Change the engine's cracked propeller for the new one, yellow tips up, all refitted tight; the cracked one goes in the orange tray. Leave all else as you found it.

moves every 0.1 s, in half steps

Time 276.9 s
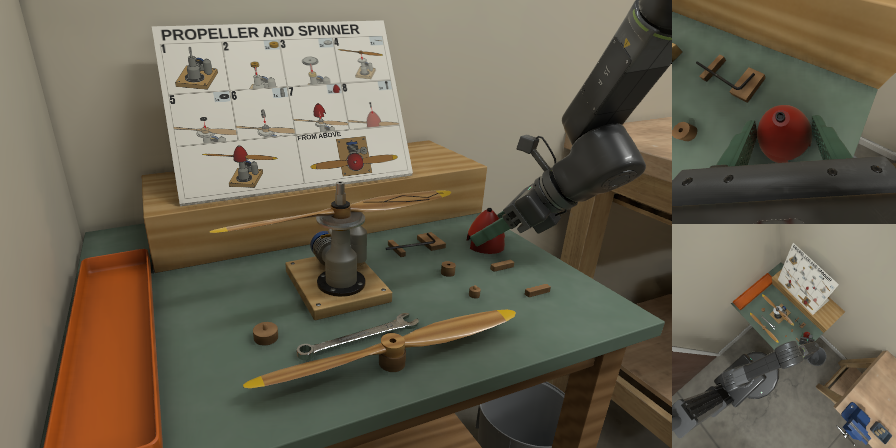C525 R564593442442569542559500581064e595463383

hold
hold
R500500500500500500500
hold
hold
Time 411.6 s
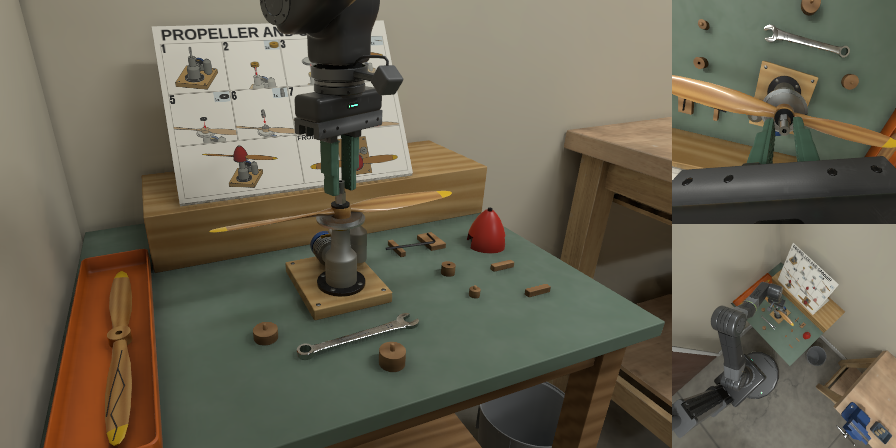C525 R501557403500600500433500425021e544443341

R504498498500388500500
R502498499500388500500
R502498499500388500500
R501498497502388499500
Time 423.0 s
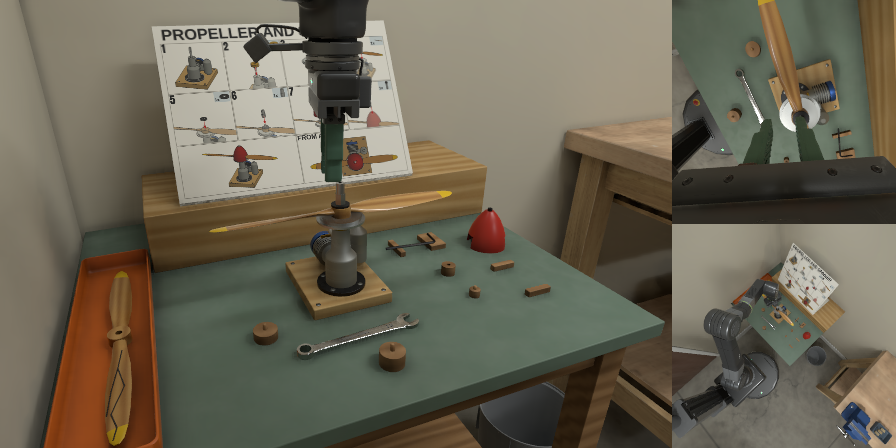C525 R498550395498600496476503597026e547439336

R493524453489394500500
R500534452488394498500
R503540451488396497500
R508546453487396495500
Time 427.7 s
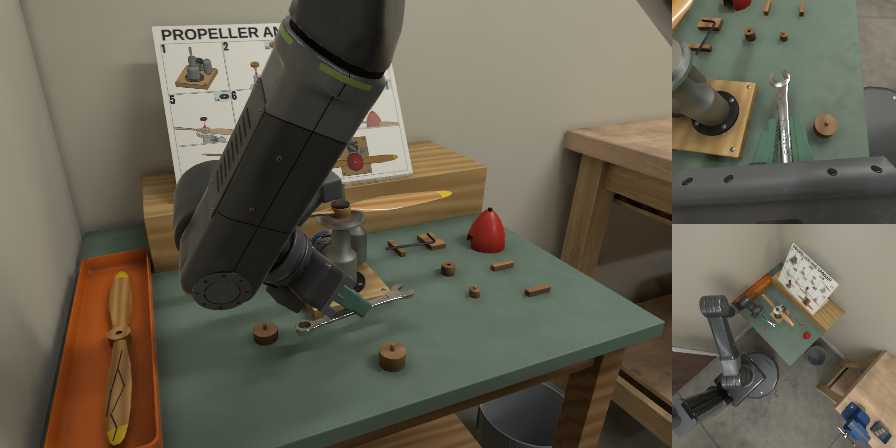C525 R507582375557571540558500418012e512462324

R488400477504438500500
R487398479504434498500
R481416497502434499500
R476440515499440498500
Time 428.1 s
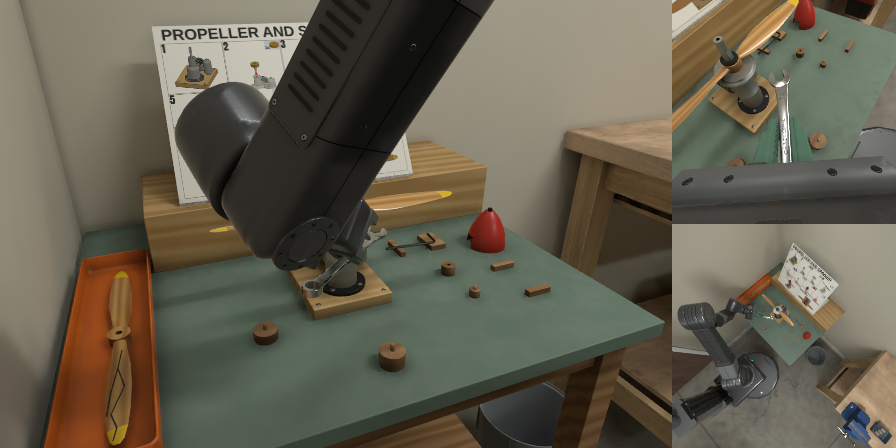C525 R504564371535570562586501449012e528444314

R476466525499454498500
R479484528499468498500
R488496529500484500500
R498500527
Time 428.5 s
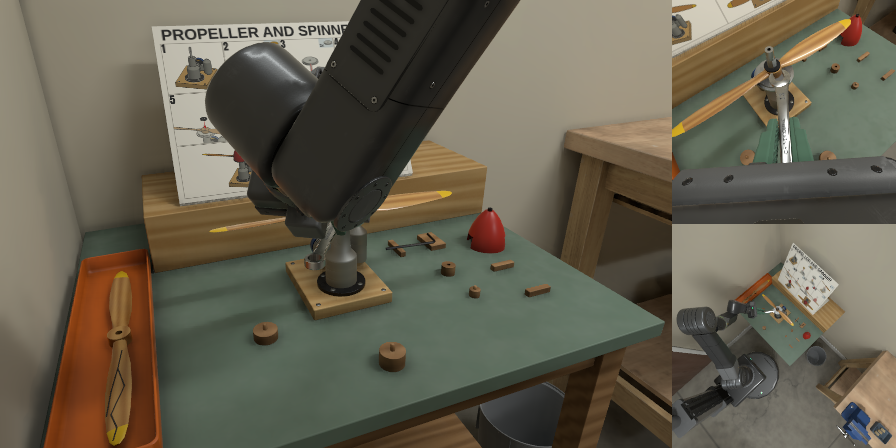C525 R499558377516570569598500478012e534440316

R501500517
R502500506500500500500
hold
R504498498
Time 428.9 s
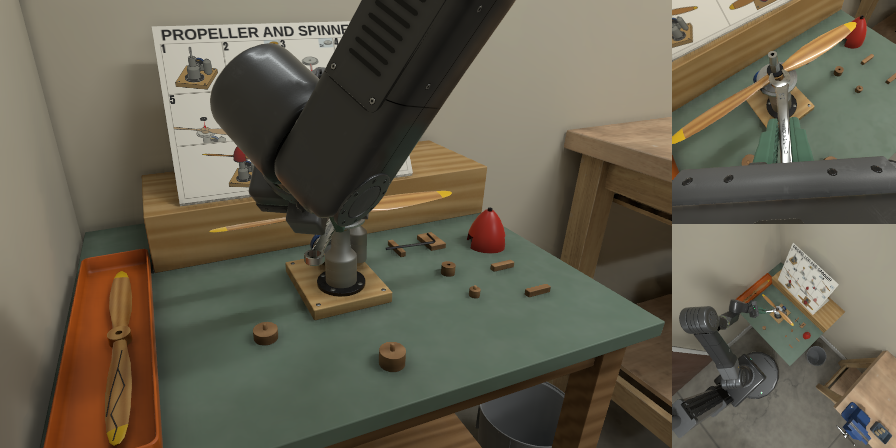C525 R498558380516570569598500478012e534441317

R503498501
R502498504500498500500
R499498509
R500498511
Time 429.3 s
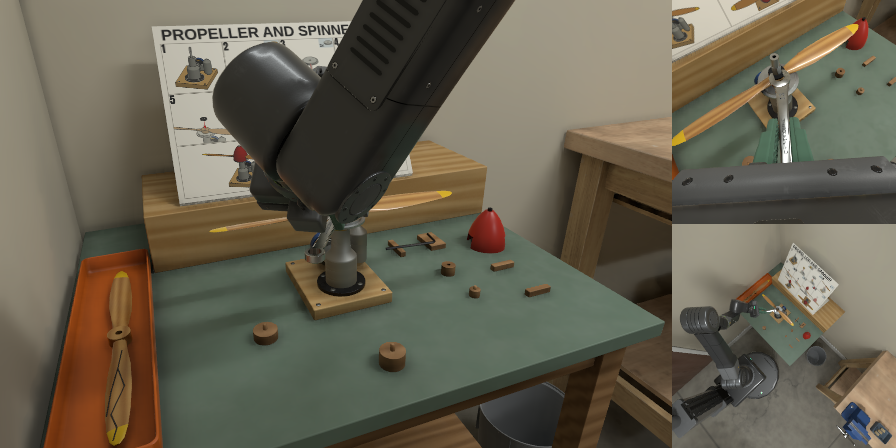C525 R498558381515570569598500479012e534441318

R501498508
R502498506
R502498506
hold
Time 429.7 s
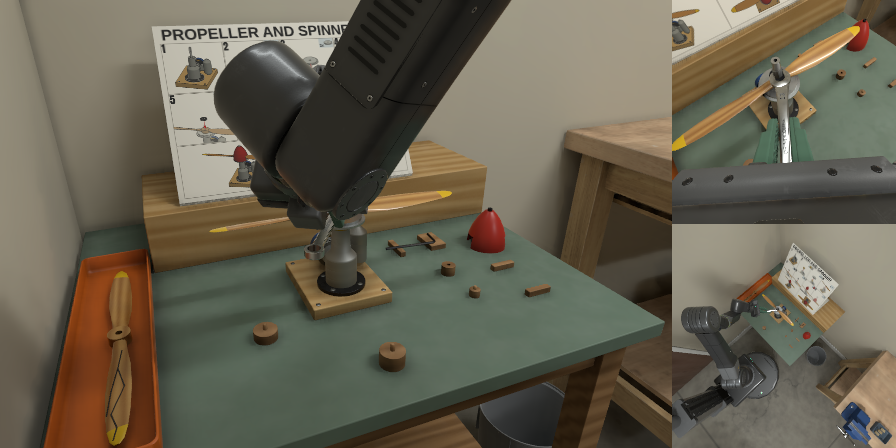C525 R498558382515570569598500479012e534441319

R503500503
hold
R504498500
R504498500
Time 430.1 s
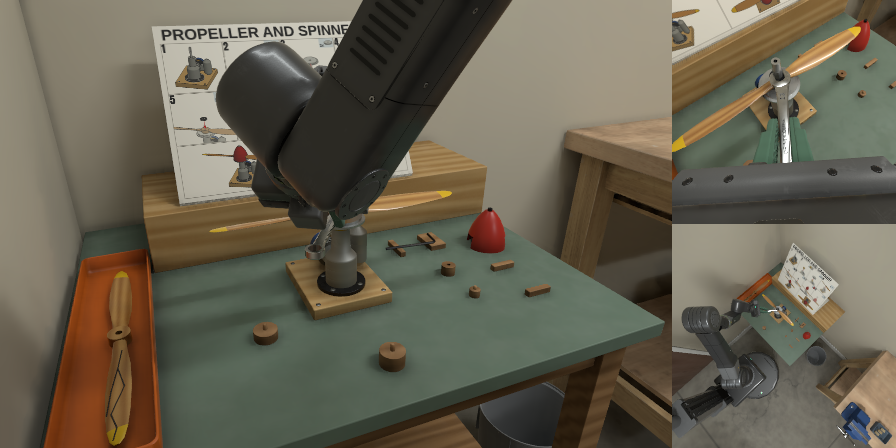C525 R498558383515571569598500479012e534441319

hold
R504498500
R503498503
R502498506
R501498508
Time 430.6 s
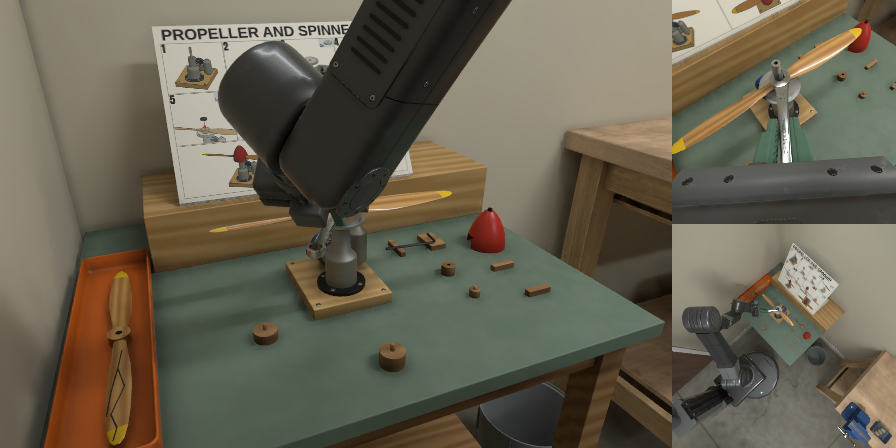C525 R498558384515571569598500480012e534441319

R501498508
R501498508
hold
hold
hold
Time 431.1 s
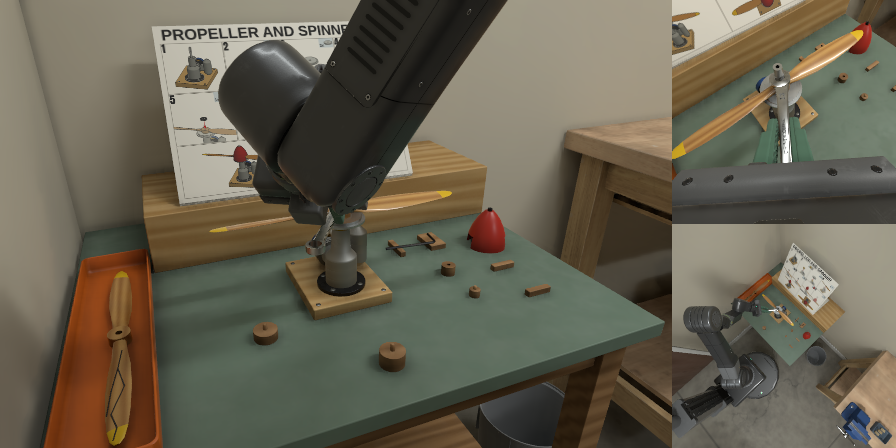C525 R498558385515571569598500479012e534441320

R494498502501514502500
R487498505501526502500
R482498508502532499500
R482498508502530499500
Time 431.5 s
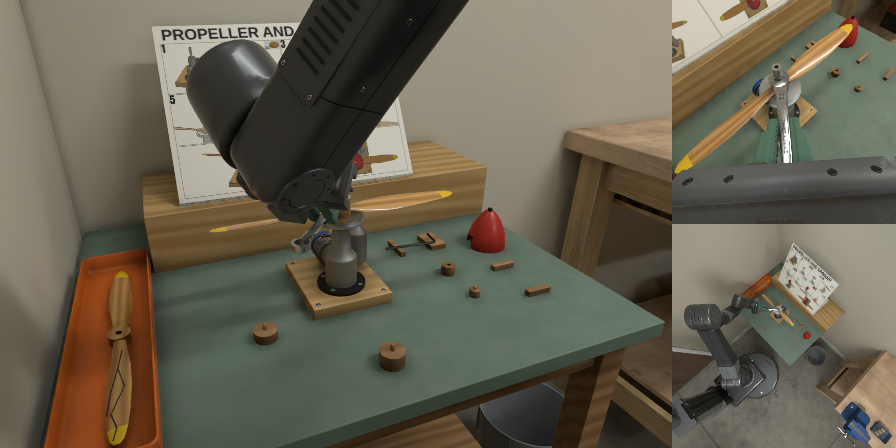C525 R496558386526570566593500464013e529445320

R482498510501530502500
R480498510501530502500
R481498512501532502500
R481498512501530502500
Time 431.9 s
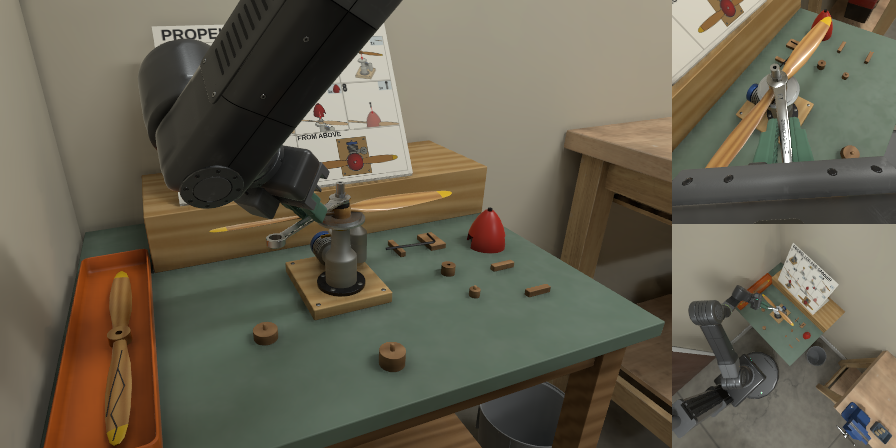C525 R493558387541570558582499443013e523450322

R484498513501522502500
R488498512503516501500
R489498511503512503500
R489498511502512504500
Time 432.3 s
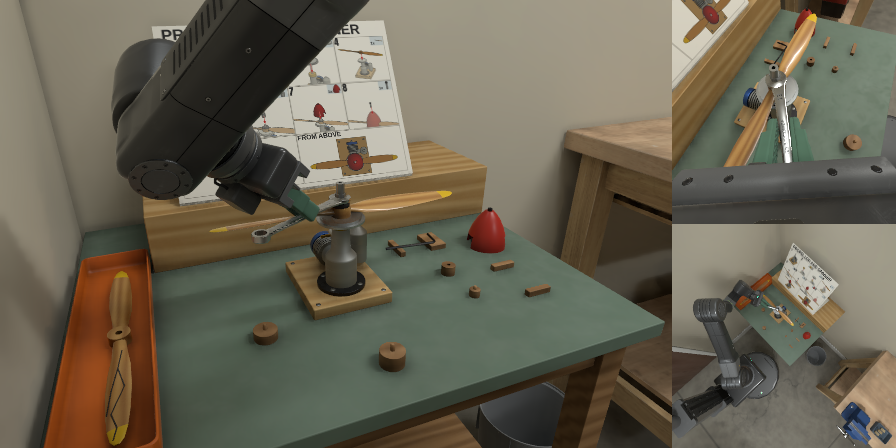C525 R491558388549570552574498433013e519455324

R489498511502512504500
R489498511503510503500
R491498510503506503500
hold
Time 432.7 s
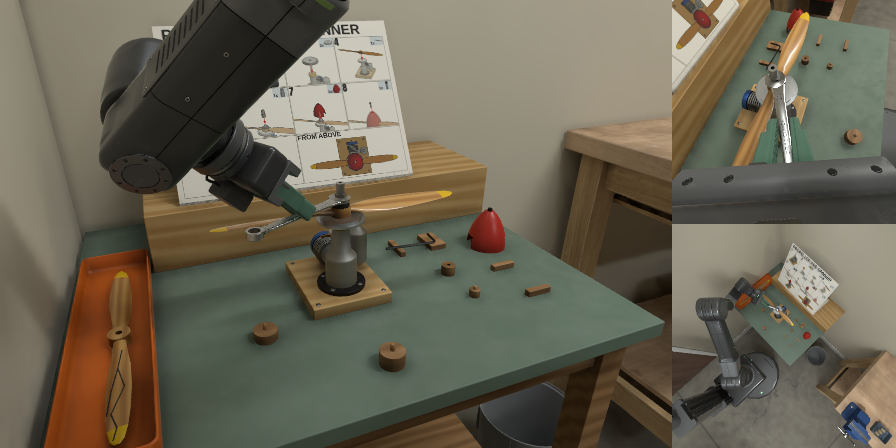C525 R490558389553570548568498427013e517457326

hold
R498498505502490504500
R503498501502480504500
R507498497503476503500
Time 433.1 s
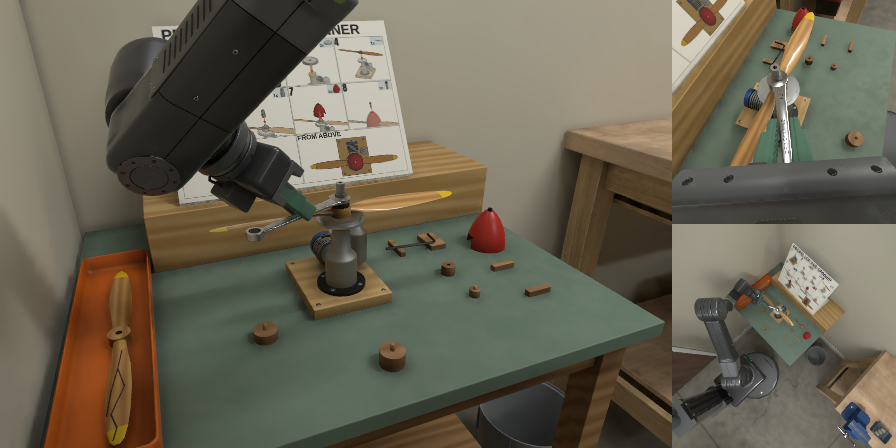C525 R490558389551570550571499430013e519455325

R510498492503476501500
R504498483500484500500
R496498476
R495500472
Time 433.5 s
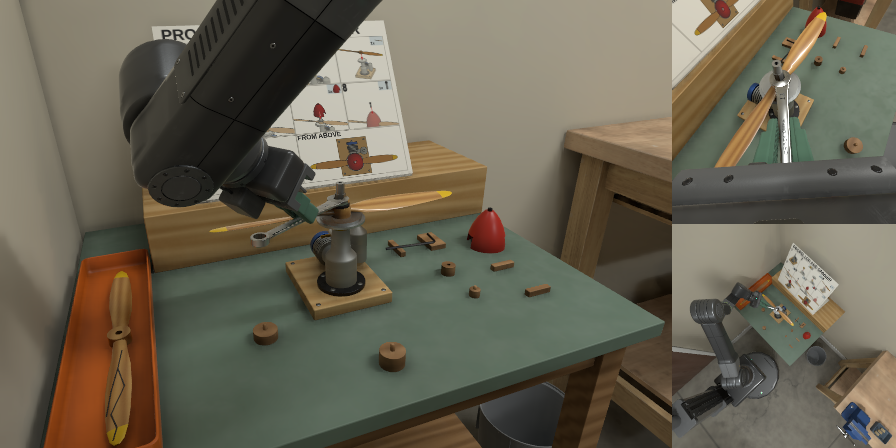C525 R490558386543570557580500440012e521452322

R500500470501504502500
R517506463504516500500
R532518456506528498500
R545548462504536498500
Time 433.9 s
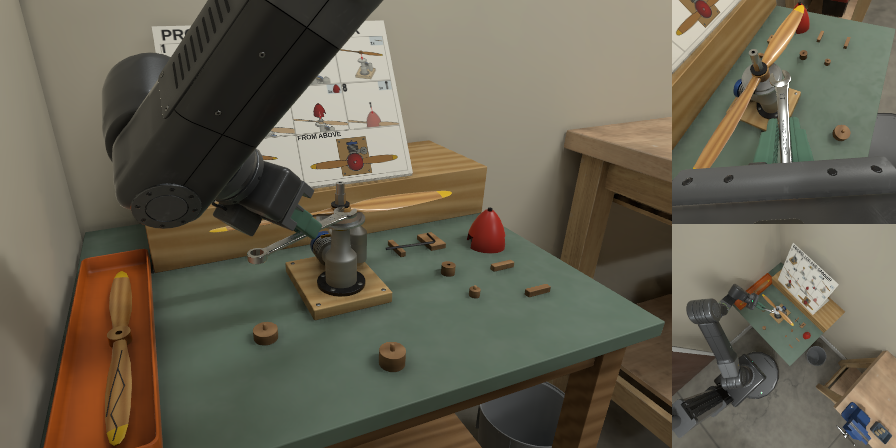C525 R493560378549569554573501432012e519453318

R552576474500538500500
R551596492496536502500
R545600505494532502500
R539592510496528502500
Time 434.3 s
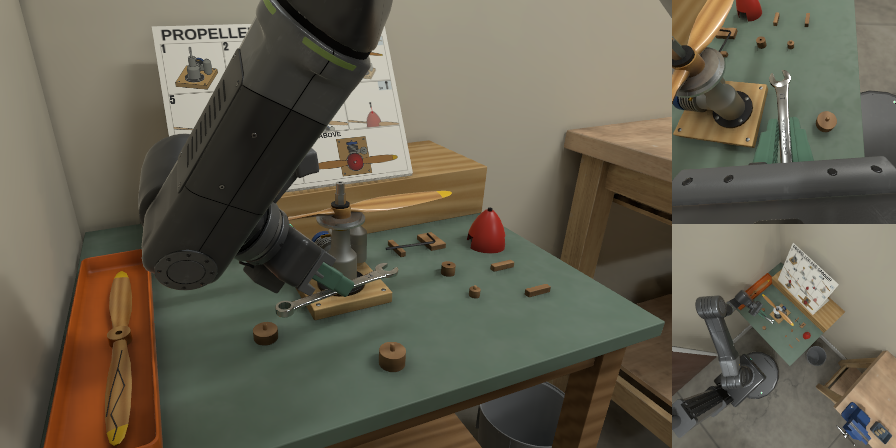C525 R503579375561570538553500415012e511464324

R532576508499524503500
R523556503499516503500
R515538500499510503500
R508526499
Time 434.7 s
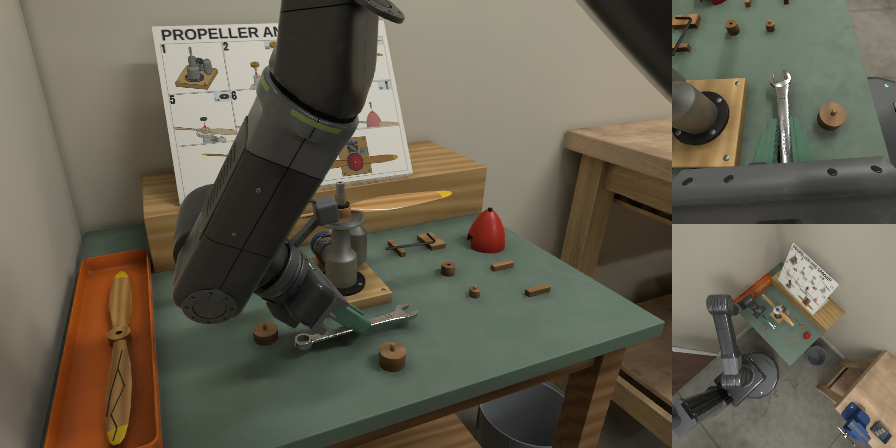C525 R508592377565571529541500409012e507473331

R504520500
R502512499
hold
hold
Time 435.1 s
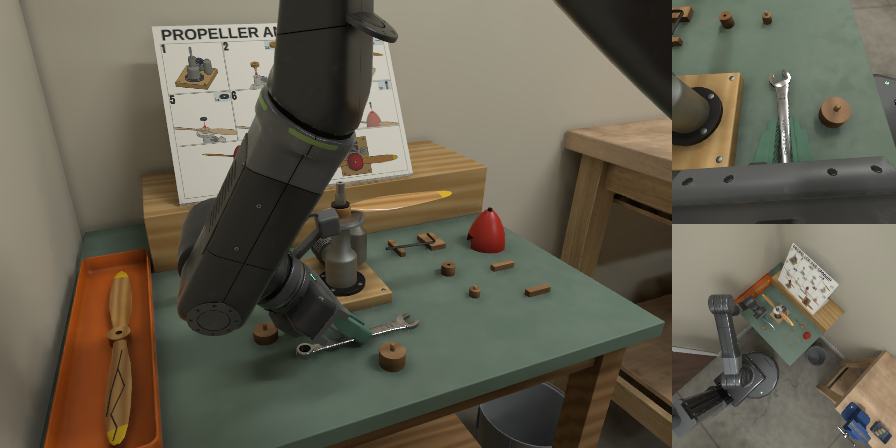C525 R508596377565571528540500408012e505475331

R502498499
R502498499500500500514
hold
hold
hold
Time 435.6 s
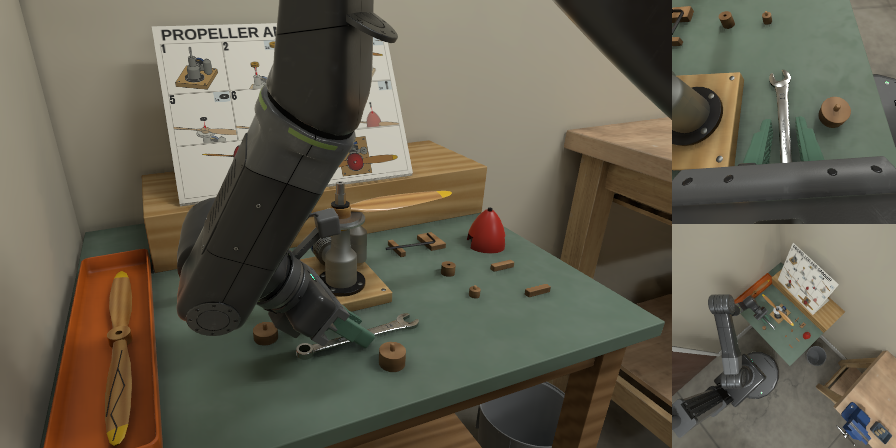C525 R508596377565571528540500408026e505475331

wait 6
R504496498
R503478497501504502500
R507458491502512504500
R533456480501536513500
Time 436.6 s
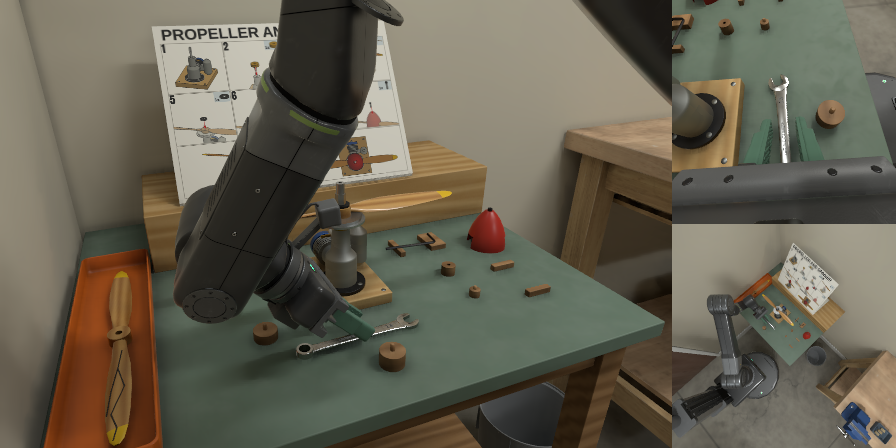C525 R508592376565571526537501407026e508471331

R560464473503564523540
R574474475505584526540
R575482483506592524540
R571488494507596521540
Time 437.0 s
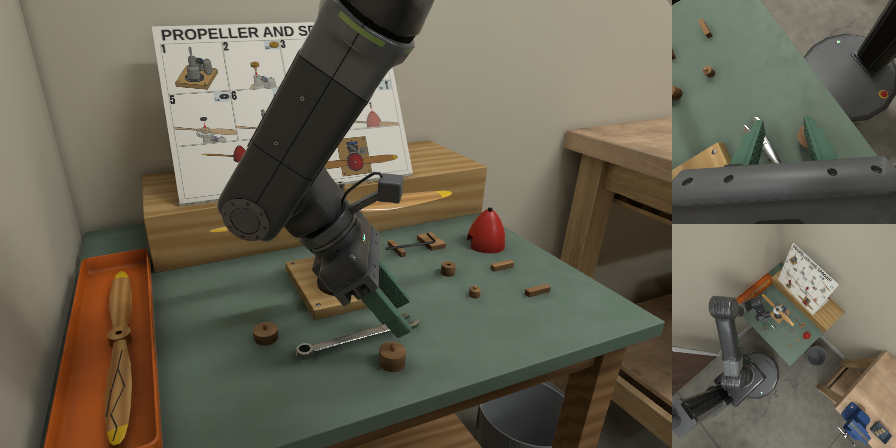C525 R522586371557582494481506402056e521459338

R566492503508600518532
R563492510506602515500
R561494520505602513500
R557494528507602512500
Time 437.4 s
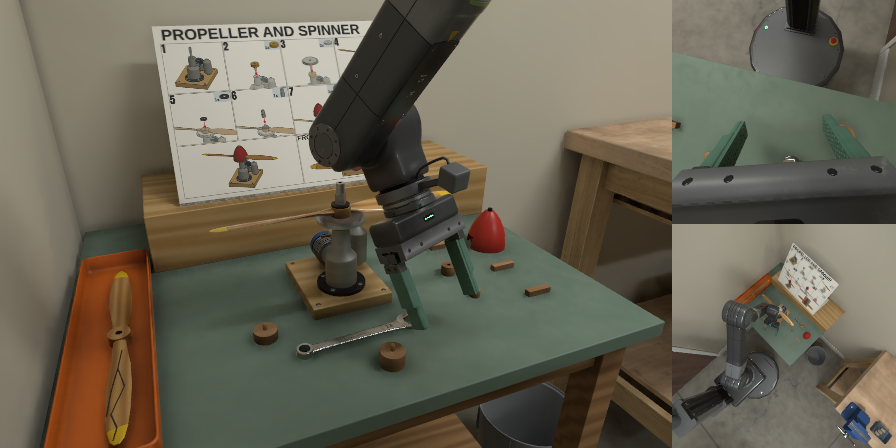C525 R534585373534588467424505435088e538453351

R551494535506604510500
R548492543504604509500
R550492551503602507500
R549490555501602508500
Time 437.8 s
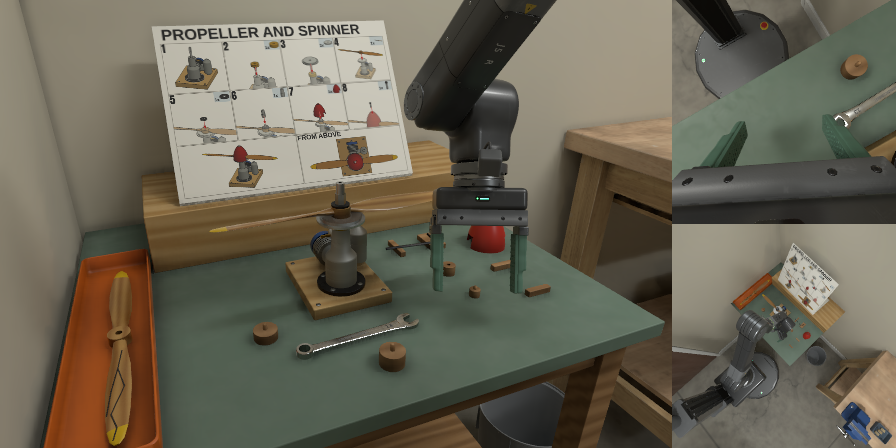C525 R546583382493591459401499516088e558449361

R549488560499602509500
R550486568498602512500
R551486574499602513500
R551486580497602514500
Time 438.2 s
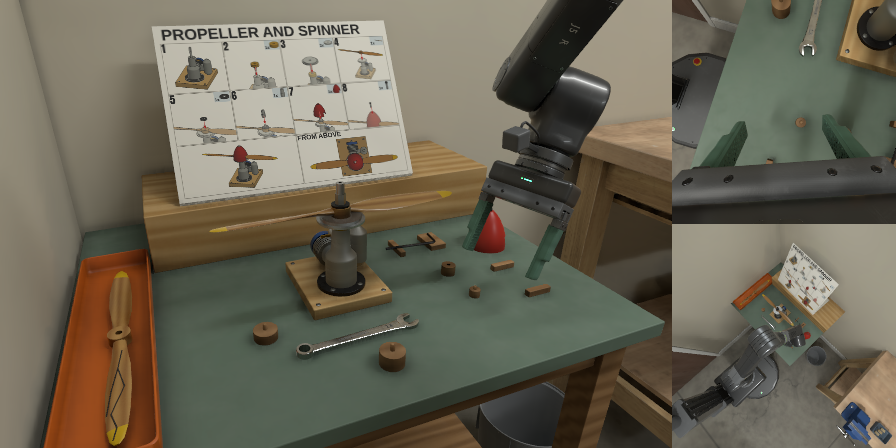C525 R557581397459588478441493581088e577447365

R552486587497600519500
R552486593497598523500
R553488595497596525500
R548492595497588525500
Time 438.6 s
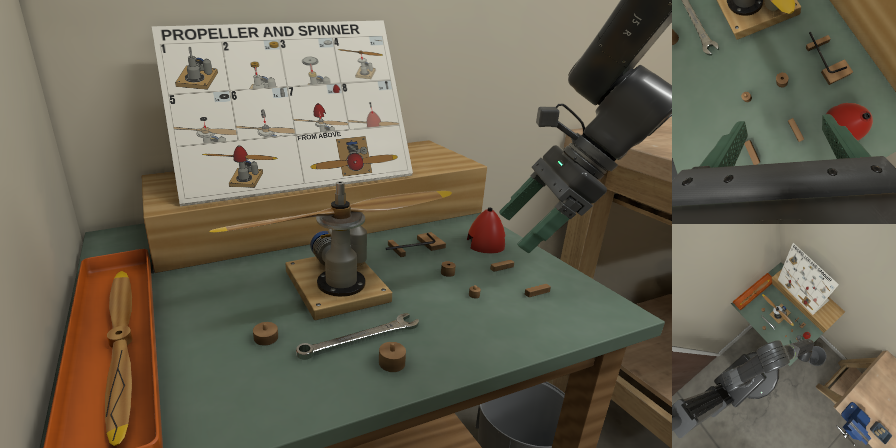C525 R568578417441580513513493599088e593447367

R542498589497578525500
R531504574500562520500
R520504552502542514500
R506502526501520508500
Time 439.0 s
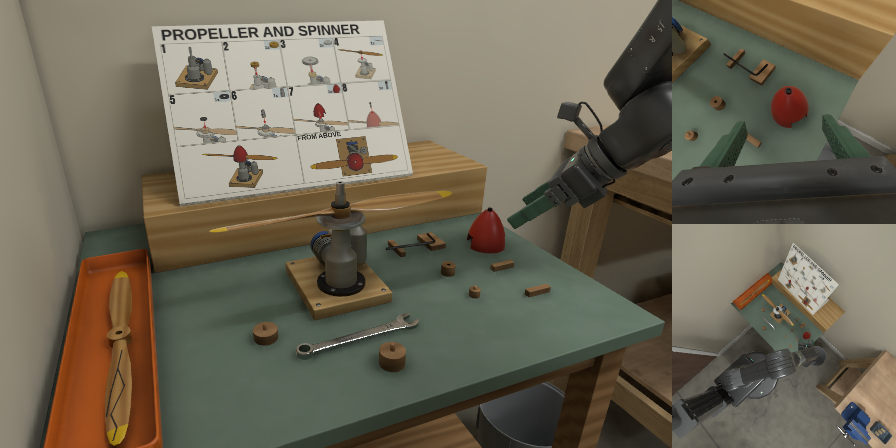C525 R576579433442571540557500582088e600451371

R501500508501506502500
hold
hold
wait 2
R497498497
